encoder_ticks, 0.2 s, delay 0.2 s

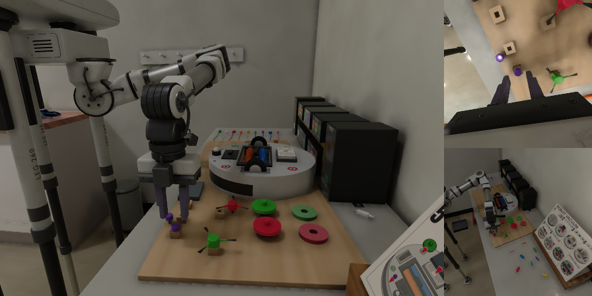R joints -20 106 96 122 80 76 -9, 551 -266 69, 0 0 -100, 100 -3 0, 34. Torso joints 638. Base. Camera 720 -696 339, -15 95 -29, 99 15 -2
1821,3249,3146,3440,2960,2918,1949,34,638,0,0,2048

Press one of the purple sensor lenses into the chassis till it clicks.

1827,3233,3175,3441,2989,2901,1942,34,638,0,0,2048
